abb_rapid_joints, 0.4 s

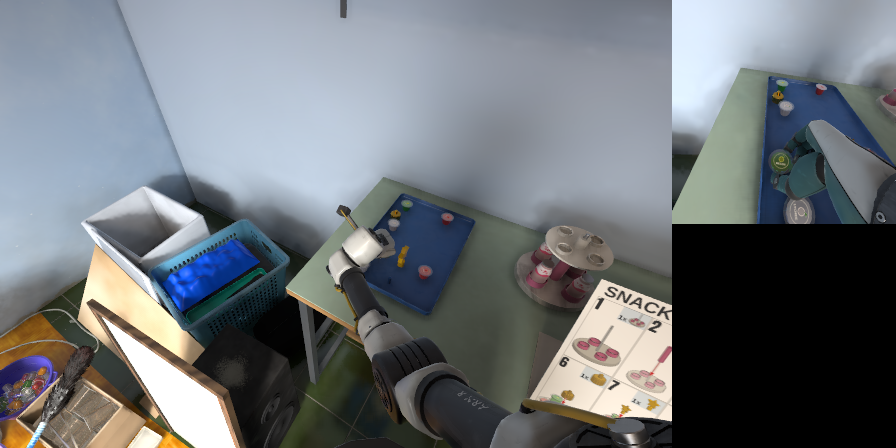R joints 31 3 50 -35 -53 97, 627 -340 25, 39 11 -91, 26 -96 0, 13, tips 15 28 125, 15 67 125, 6 44 74, -10 40 66, -22 40 60. Torso joints 385. Base. Head -20 43. Camera 83 -41 732, 67 -25 -70, -34 -94 0
MoveAbsJ [31.2,2.6,49.9,-35.3,-52.6,97.1], vmax, fine, tool0;
g_MoveTo 12.5;
Set_thumb [15.0,27.8,124.6];
Set_index [15.2,66.9,125.5];
Set_middle [6.4,43.7,74.1];
Set_ring [-9.8,40.1,66.0];
Set_little [-21.7,39.6,59.6];
Set_torso [384.5];
Set_base [0.0,0.0,0.0];
Set_head [-20.2,43.1];

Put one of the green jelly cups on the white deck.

MoveAbsJ [30.8,2.5,58.0,-34.3,-61.6,96.0], vmax, fine, tool0;
g_MoveTo 0.0;
Set_thumb [16.1,38.4,121.6];
Set_index [16.7,56.4,122.5];
Set_middle [6.5,43.8,68.7];
Set_ring [-9.8,40.1,60.8];
Set_little [-20.5,39.6,56.3];
Set_base [0.1,-0.2,0.0];
